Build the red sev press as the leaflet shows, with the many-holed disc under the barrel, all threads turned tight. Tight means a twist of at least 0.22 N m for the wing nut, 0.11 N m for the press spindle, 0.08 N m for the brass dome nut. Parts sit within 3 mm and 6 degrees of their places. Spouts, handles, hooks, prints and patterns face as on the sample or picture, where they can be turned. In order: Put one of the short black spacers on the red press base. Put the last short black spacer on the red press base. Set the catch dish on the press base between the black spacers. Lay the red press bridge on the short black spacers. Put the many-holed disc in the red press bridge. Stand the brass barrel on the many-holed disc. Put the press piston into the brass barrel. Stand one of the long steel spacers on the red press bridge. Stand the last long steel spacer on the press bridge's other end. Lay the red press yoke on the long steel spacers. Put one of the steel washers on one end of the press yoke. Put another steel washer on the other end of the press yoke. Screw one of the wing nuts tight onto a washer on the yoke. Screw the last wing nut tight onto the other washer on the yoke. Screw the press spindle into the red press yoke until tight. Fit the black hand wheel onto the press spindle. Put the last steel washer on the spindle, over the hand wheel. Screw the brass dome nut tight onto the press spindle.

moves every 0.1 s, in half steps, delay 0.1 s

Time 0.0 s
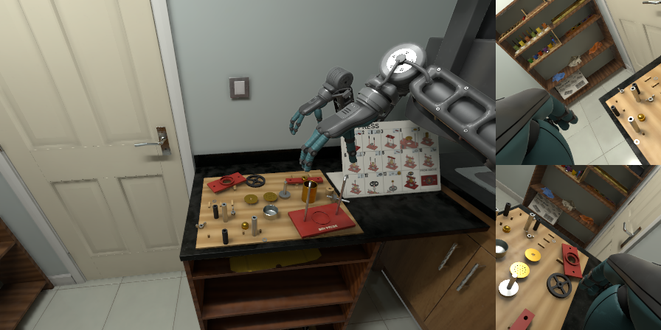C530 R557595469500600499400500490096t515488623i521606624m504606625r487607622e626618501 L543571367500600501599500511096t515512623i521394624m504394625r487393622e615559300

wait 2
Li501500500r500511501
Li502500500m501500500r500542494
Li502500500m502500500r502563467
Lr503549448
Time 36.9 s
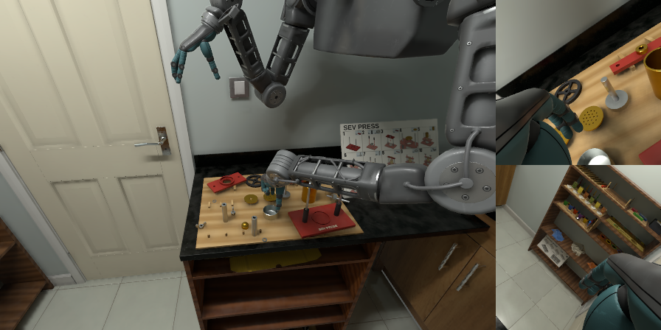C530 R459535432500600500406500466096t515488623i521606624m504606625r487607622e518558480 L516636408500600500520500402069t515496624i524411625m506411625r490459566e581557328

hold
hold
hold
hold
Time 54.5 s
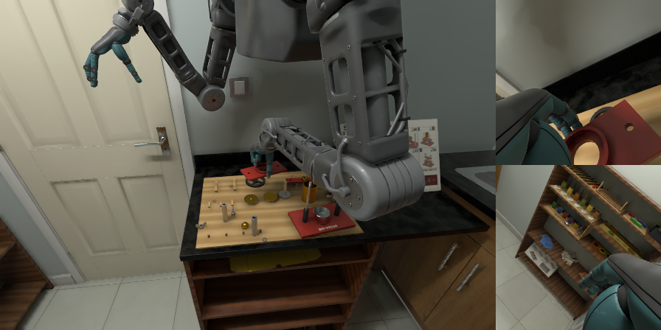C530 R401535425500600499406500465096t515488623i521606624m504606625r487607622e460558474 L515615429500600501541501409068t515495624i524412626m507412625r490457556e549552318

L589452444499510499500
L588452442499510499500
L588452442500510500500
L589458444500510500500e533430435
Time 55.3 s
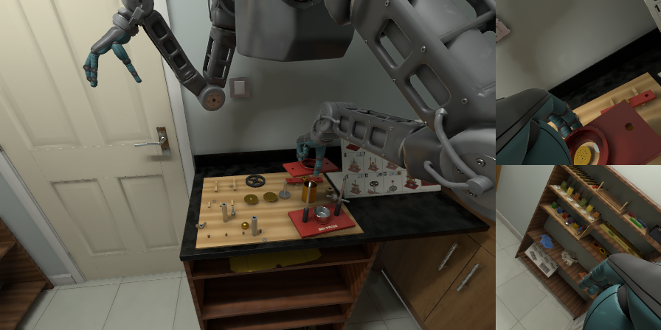C530 R401535425500600499406500465096t515488623i521606624m504606625r487607622e460558474 L551600405501600501527501404068t515495624i524412626m507412625r490457556e564526294

L546516470t500473497i500513499m499514498
L522508486501502499500
hold
hold
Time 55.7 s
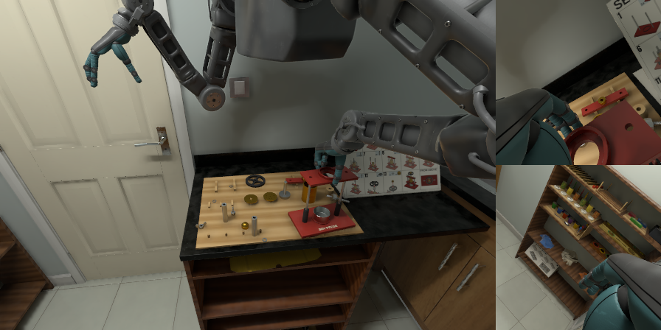C530 R401535425500600499406500465096t515488623i521606624m504606625r487607622e460558474 L560602400501600501524501403068t514495624i524412625m506412625r490457556e565521291

L499500501t501475498i499511500m500512498
Lt502477499m500512499
Lt502478499i499510500m500511499
hold
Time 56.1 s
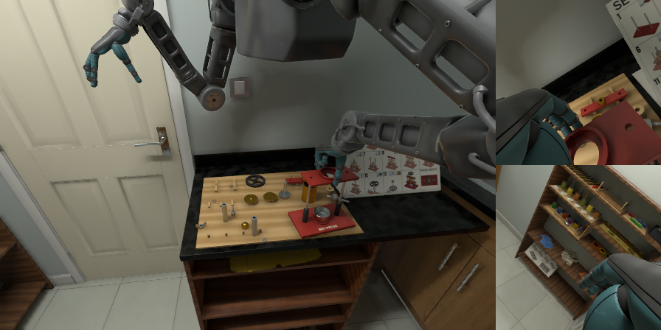C530 R401535425500600499406500465096t515488623i521606624m504606625r487607622e460558474 L560602400501600501524501403069t515496624i524412625m506412625r490457556e565522291

Lt501477498i499511500
Lt501475498i499512500m499513498
hold
hold
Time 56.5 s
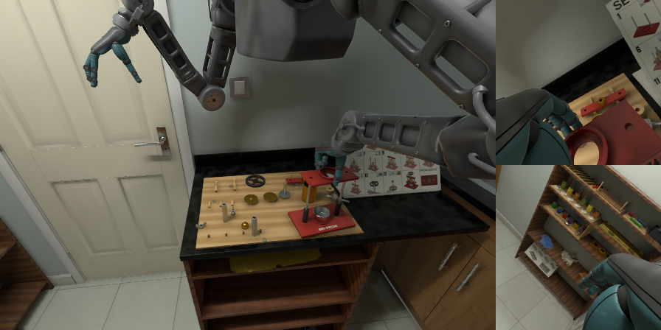C530 R401535425500600499406500465096t515488623i521606624m504606625r487607622e460558474 L560602400501600501524501403068t515495624i524412625m506412625r490457556e565522291

Lt501474498
L499500501499500499500
L499504501
L499506501
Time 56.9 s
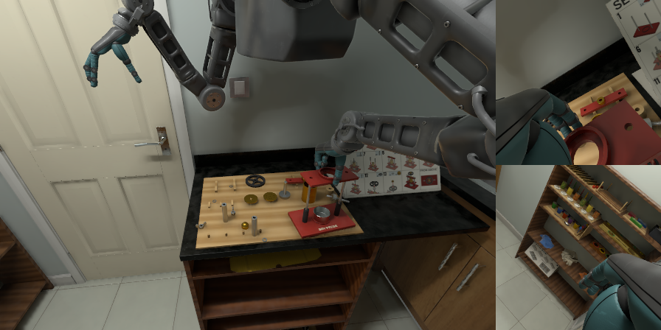C530 R401535425500600499406500465096t515488623i521606624m504606625r487607622e460558474 L559603400502600501524500403068t515495624i524412625m506412625r490457556e565522292

L500510500
L500512500
L500512500
L501508499
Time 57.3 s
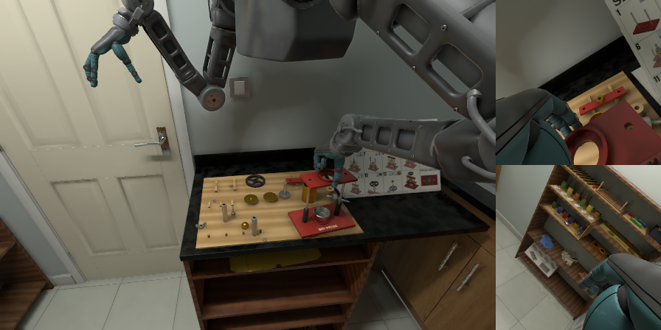C530 R401535425500600499406500465096t515488623i521606624m504606625r487607622e460558474 L560605400502600501524500403068t515495624i524412625m506412625r490457556e565523292

L500504500
hold
hold
hold
L500510500
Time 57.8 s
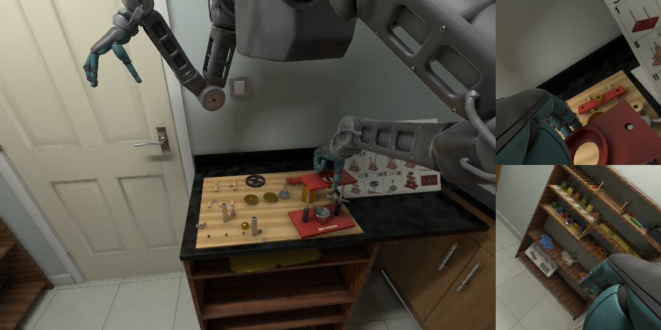C530 R401535425500600499406500465096t515488623i521606624m504606625r487607622e460558474 L560606400502600501524500403068t515495624i524412625m506412625r490457556e565524292

L500526500
L500548500
L500564500
L499584499
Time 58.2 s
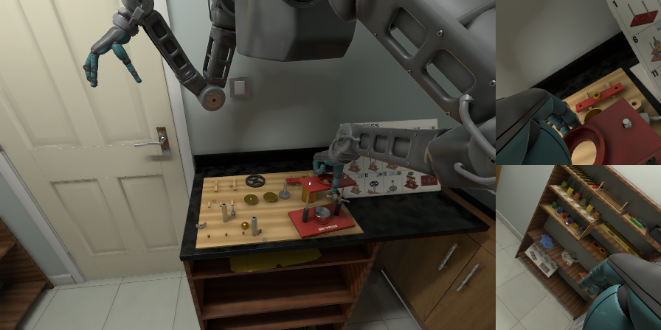C530 R401535425500600499406500465096t515488623i521606624m504606625r487607622e460558474 L560614400502600501524500403066t515494624i524412626m506412625r490457556e564527295

L497580500t501477499
L499570499t501479499i499511500m500511499
L497562500t501485499i499507500
L499542501t499493500i500504500m500503500
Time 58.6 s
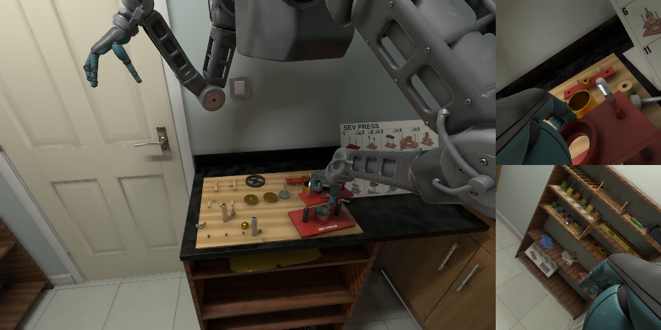C530 R402535425500600500406500465096t515488623i521606624m504606625r487607622e460558474 L560629400502600501524500403057t516488624i524415625m506418625r490457556e564533299

L499524501t499497500i500502500m500499500
L499510501t500499500i500501500m500497500
Lt500501500i500499500m500496500
Lt500502500i500497500m500495500
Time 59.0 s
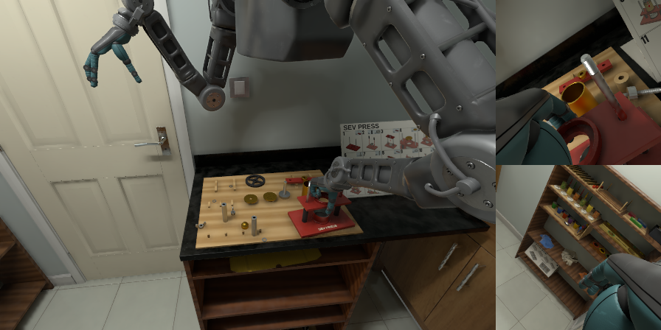C530 R401535425500600499406500465096t515488623i521606624m504606625r487607622e460558474 L559633400502600501524500403061t516491624i524413625m506417625r490457556e564534301

Lt500504500i500496500m500494500
Lt499511500i500490500m500488500r500502504
Lt499512500i500492500m500489500r500501505
Lt499510499i500496500r500500506
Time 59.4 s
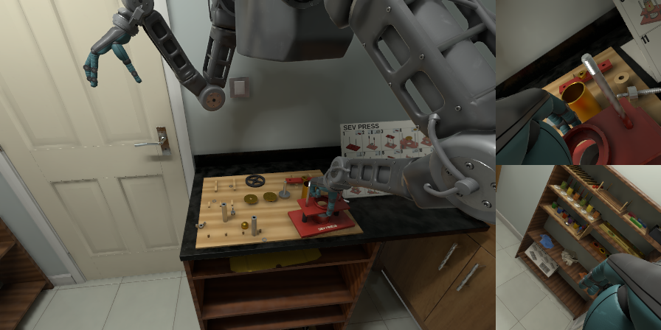C530 R401535425500600499406500465096t515488623i521606624m504606625r487607622e460558474 L559632400502600501524500403083t515502625i524403626m506404625r490458559e563534301

Lt500502500i500501500m500499500r500501506
Lt500498500m500502500
Lr500501503
hold
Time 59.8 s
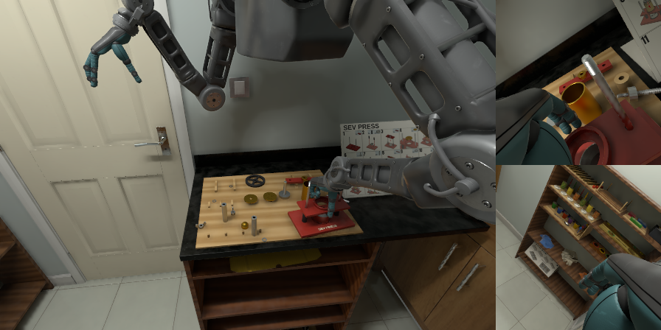C530 R401535425500600499406500465096t515488623i521606624m504606625r487607622e460558474 L559633400502600501524500403084t515503624i524404626m506404625r490459565e563534301

Lr500500501
L500498500
L500486500
L501472501e495492488
L501464501
L500468500
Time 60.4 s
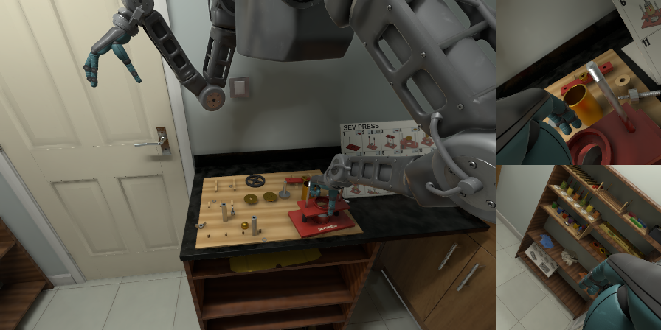C530 R401535425500600499406500465096t515488623i521606624m504606625r487607622e460558474 L560629400502600501524500403084t515503624i524404626m506404625r490459566e563533299

L501480499
hold
L500498500
hold
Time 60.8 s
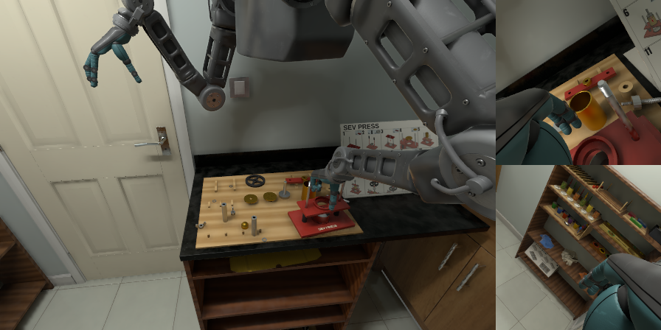C530 R401535425500600499406500465096t515488623i521606624m504606625r487607622e460558474 L560625400502600501524500403084t515503624i524404626m506404625r490459566e563532298

hold
Li499498500m500506500
Lt500504500i496495500m499526493
Lt500507499i493492499m499546471
Lt500508499i493493498m500542455
Lm501522460
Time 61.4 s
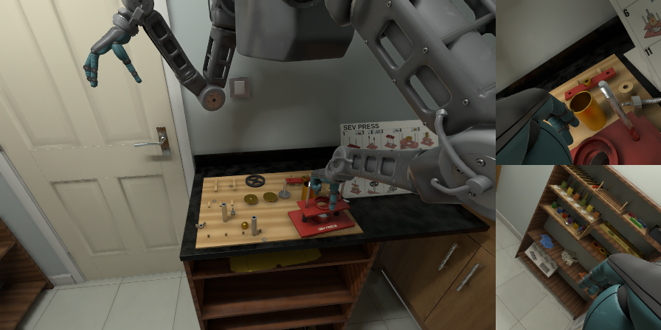C530 R401535425500600499406500465096t515488623i521606624m504606625r487607622e460558474 L559625400502600501524500403072t515508624i518397625m505444606r490459566e563532298

Lm501506483
Lm501501493
hold
hold
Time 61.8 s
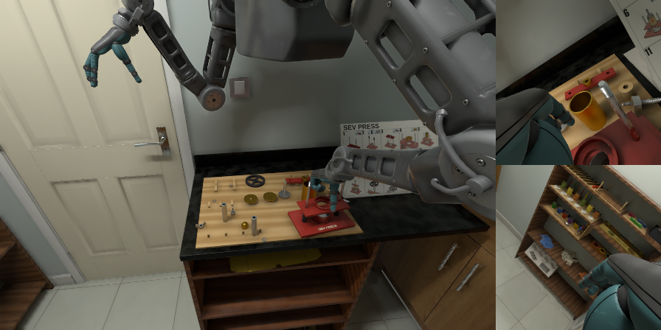C530 R401535425500600499406500465096t515488623i521606624m504606625r487607622e460558474 L559625400502600501524500403071t515512623i515394624m506456576r490459566e563531298

hold
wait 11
L494488505t501489501i500512502
L487470509499502501500t501485501i500517502
L473446521499504501500t500486501
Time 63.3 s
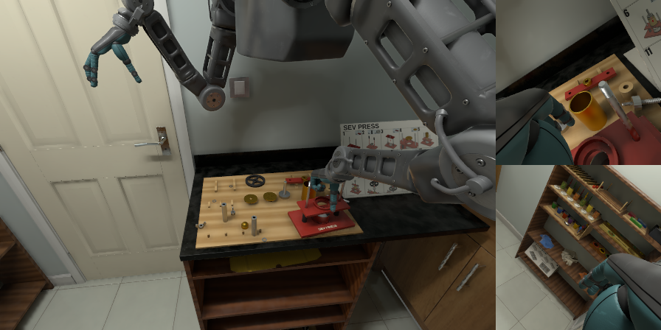C530 R401535425500600499406500465096t515488623i521606624m504606625r487607622e460558474 L559624401502600501524500403061t515505624i515402625m506456574r490459566e563531297

L463426528500504500500t500496500i500504500
L454416536500504500500t500487500i500514500m500500497r500500498
L453418537500506500500t500494500i500505500m500500499r500501500
L445444544500506500500t500484499i500513499m500500498r500500498
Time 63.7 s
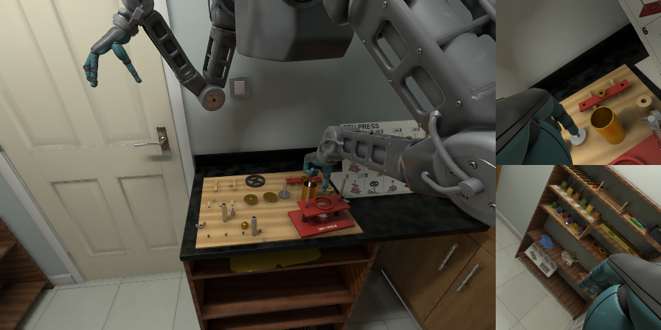C530 R401535425500600499406500465096t515488623i521606624m504606625r487607622e460558474 L551609407501600500521500402039t515491625i515418626m506456573r490459565e560533297

L436476549500506500500t500505500i500493500m500500502r500500501e457554533
L435522550500506500500
L439556546500506500500i500491500
L444578542500506500500r500500501
